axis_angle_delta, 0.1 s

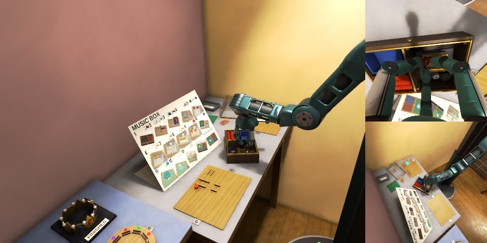R 263 -394 52, 1 -2 -100, 83 55 0, 20, tips 0 -18 153, 16 9 152, -16 9 152. Base. Camera 727 496 734, -17 -86 -48, -96 25 -10

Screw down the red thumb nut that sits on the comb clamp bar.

position: 0.0 0.1 0.0; rotation: 0.00 0.02 1.00 29.0; gripper: 2.0; index: 0.0 0.0 0.0; middle: 0.0 0.0 0.0
base: 0.0 0.0 0.0
